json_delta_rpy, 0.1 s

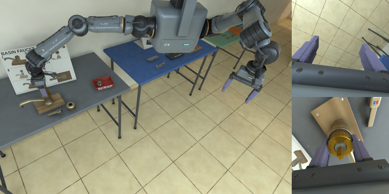R 114 -855 124, 0 0 -100, 98 19 0, 51. L 601 81 494, 0 -9 -100, -68 -73 6, 94. Base. Camera 1046 -469 993, -67 22 -71, 20 97 11

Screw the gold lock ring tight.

{"right": {"grip": 0.68}}
